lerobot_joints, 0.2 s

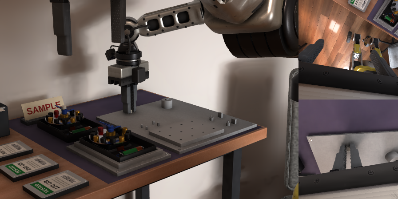R joints 84 22 -100 57 -88 76 39, 571 -174 872, 0 0 -100, -8 -100 0, 11. L joints -8 122 33 126 -51 89 -134, 298 271 1142, 0 0 -100, 0 -100 0, 110. Torso joints 429. Base. Camera -190 824 1266, 55 -79 -28, -82 -57 -1
{"right_j1.pos": 83.6, "right_j2.pos": 22.4, "right_j3.pos": -100.1, "right_j4.pos": 56.8, "right_j5.pos": -87.9, "right_j6.pos": 76.5, "right_j7.pos": 39.2, "right_grip.pos": 10, "left_j1.pos": -7.6, "left_j2.pos": 121.7, "left_j3.pos": 32.6, "left_j4.pos": 125.5, "left_j5.pos": -51.4, "left_j6.pos": 88.6, "left_j7.pos": -133.6, "left_grip.pos": 100, "t1.pos": 429.4, "forward.pos": 0.0, "left.pos": 0.0, "turn_left.pos": 0.0}

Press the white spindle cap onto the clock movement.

{"right_j1.pos": 84.3, "right_j2.pos": 22.6, "right_j3.pos": -100.0, "right_j4.pos": 57.7, "right_j5.pos": -87.8, "right_j6.pos": 77.1, "right_j7.pos": 39.9, "right_grip.pos": 0, "left_j1.pos": -7.6, "left_j2.pos": 121.7, "left_j3.pos": 32.6, "left_j4.pos": 125.5, "left_j5.pos": -51.4, "left_j6.pos": 88.6, "left_j7.pos": -133.6, "left_grip.pos": 100, "t1.pos": 429.4, "forward.pos": -0.1, "left.pos": 0.1, "turn_left.pos": 0.0}
